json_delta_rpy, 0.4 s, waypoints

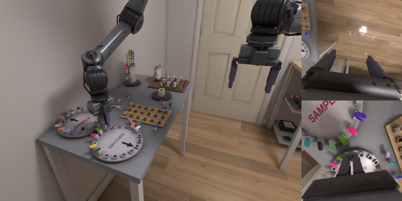R 320 -409 52, 0 0 -100, -92 38 0, 13. L 202 100 265, 0 0 -100, 0 100 0, 94. Base. Camera 772 13 477, -81 -36 -47, -40 92 -2

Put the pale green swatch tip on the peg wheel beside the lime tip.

{"right": {"position": {"x": 0.3, "y": 0.0, "z": -11.5}, "rotation": {"roll": 0.4, "pitch": -0.1, "yaw": 0.6}, "grip": 0.25}, "left": {"position": {"x": -0.2, "y": 0.3, "z": -0.3}}, "base": {"forward": -0.2, "left": -0.2, "turn_left": 0.0}}
